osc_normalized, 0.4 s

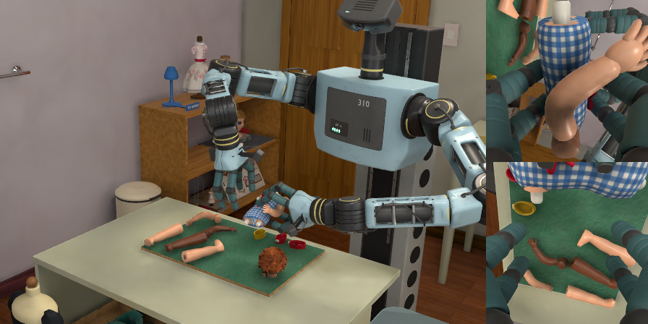R 493 -54 168, -21 5 -98, 93 33 -18, 73, tips 18 -43 131, 19 47 131, -19 47 131, -19 -46 131. L 468 25 154, 19 -96 -19, 31 -12 94, 29, tips 19 23 130, 19 -23 131, -19 -21 131, -19 27 130. Base. Camera 1448 972 733, -65 -69 -32, -73 68 2

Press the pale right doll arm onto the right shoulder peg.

[-0.063, -0.287, -0.126, -0.179, 0.048, 0.381, 0.27, 0.000, 0.089, 0.001, 0.000, -0.080, 0.000, 0.000, -0.080, 0.000, 0.000, 0.080, 0.000, -0.130, 0.051, 0.078, -0.165, 0.204, 0.069, 0.75, 0.004, -0.035, -0.024, 0.000, 0.041, -0.050, 0.000, 0.044, -0.050, 0.000, -0.045, -0.044, 0.000, 0.000, 0.000]
